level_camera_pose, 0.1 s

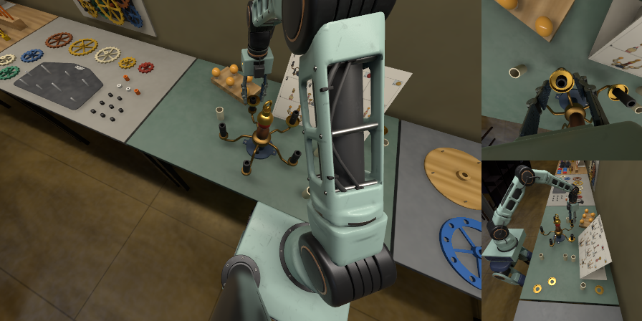R 52 535 549, 0 100 -1, 99 0 16, 56. Base. Camera 683, 0 90 44, 100 0 0
R513634387500600499599500516056 B500500500

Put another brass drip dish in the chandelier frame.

R513640387500600500599500516050
